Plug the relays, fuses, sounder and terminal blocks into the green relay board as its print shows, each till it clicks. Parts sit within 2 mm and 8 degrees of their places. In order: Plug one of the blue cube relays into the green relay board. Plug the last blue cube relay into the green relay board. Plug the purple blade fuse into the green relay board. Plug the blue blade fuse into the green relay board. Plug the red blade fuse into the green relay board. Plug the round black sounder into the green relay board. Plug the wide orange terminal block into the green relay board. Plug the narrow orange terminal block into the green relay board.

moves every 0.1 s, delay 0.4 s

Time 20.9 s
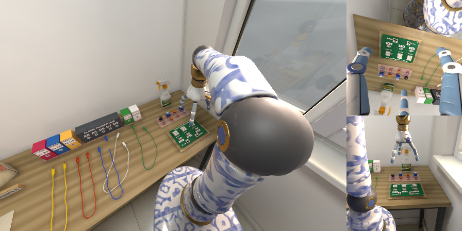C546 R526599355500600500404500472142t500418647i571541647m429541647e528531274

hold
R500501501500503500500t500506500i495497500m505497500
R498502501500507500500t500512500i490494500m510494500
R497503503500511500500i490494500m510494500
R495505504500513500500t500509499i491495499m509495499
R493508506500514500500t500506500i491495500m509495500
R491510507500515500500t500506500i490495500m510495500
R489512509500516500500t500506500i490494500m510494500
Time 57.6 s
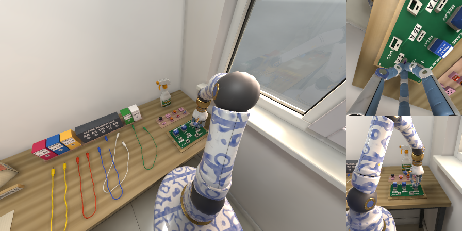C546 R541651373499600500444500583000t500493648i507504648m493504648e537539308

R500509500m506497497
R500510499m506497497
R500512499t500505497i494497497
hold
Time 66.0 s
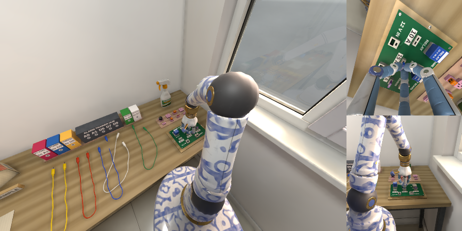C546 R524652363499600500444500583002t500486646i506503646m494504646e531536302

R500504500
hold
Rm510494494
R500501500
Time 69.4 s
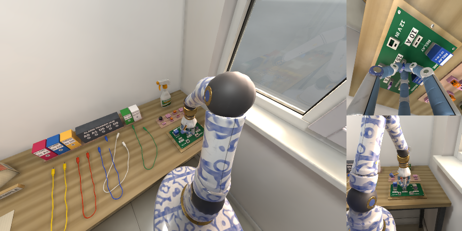C546 R524654363503600502445500584001t500487646i506503646m495504646e530537302

R500506500t500522486m527484476
R500509500
R500511499
R500511499
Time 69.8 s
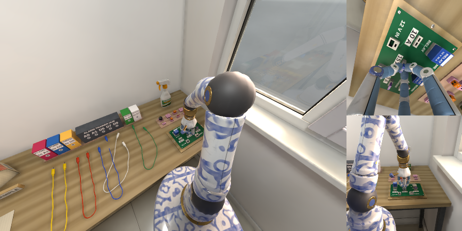C546 R524655363503600502445500584000t500488645i506503645m496503645e530537302

hold
R500511500
Ri473485477
hold
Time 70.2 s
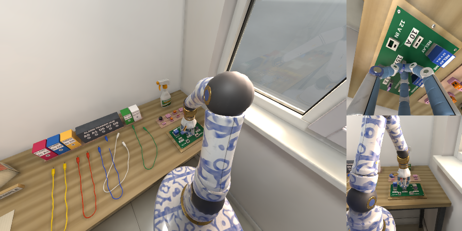C546 R524656363503600502445500584000t500488645i505503645m496503645e530537304

hold
R501508499t500512494i485492490m515491490
R501505499t500499500i499500500m501500500
R500504499i501500500m499500500
R500503499t500499500i501501500m499500500
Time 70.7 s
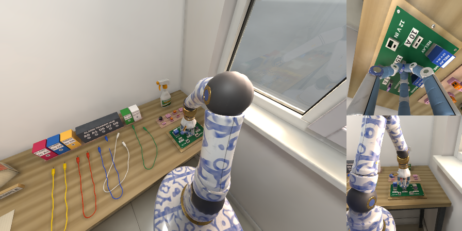C546 R524656364503600502445500584000t500488645i505502644m495502645e530537304

R500502499t500499500i502501500m499501500
R500500499t500498499i502501500m498501500
R500495499t500497499i503502500m497502500
R501489499
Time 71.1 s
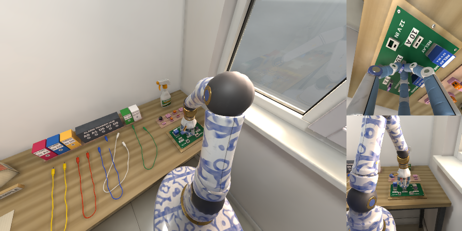C546 R524656363503600502445500584002t500485646i506503645m494503645e530537303

R501486499t500499500i502501500
R501488499t500502500
R501493499t500502501i504502501m496502501
Rt500501501i505503501m495503501
Rt500499501i505503501m495503501
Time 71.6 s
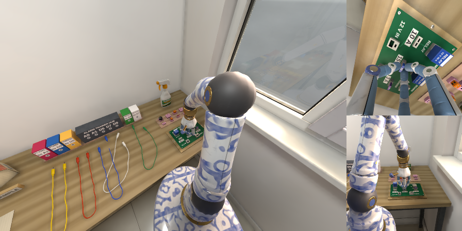C546 R524654363503600502445500584009t500483645i509505645m491505645e530536301

Ri503502501m496502501
Rt500501501i499500501m501499501
R500500500500500501500t500504501i497499501m503498501
R501500500499500502500m504498500
